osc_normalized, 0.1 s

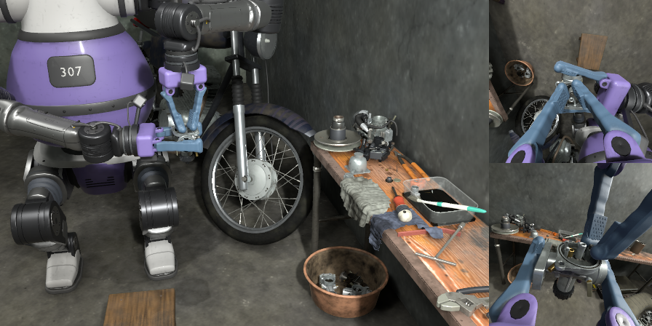R 506 282 207, 10 100 -1, 100 -10 0, 84. L 528 263 245, -1 -1 -100, 29 -96 0, 7. Camera 1535 204 615, -89 16 -42, 19 98 -3

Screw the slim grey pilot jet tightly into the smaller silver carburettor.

[0.000, 0.000, 0.000, 0.000, 0.000, 0.000, -0.49, 0.005, 0.002, -0.003, 0.000, 0.000, 0.000, 0.84]
